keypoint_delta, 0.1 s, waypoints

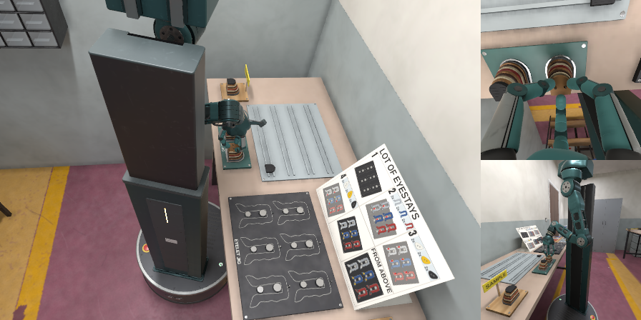R 63 908 755, 0 100 0, -45 0 -89, 24, tips 0 -20 152, 18 10 152, -18 11 153. Base. Camera 979, 8 80 60, 100 -10 0

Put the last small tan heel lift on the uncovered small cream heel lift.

R501498500507501518489500482t500489500i509505500m492505500 B500500500
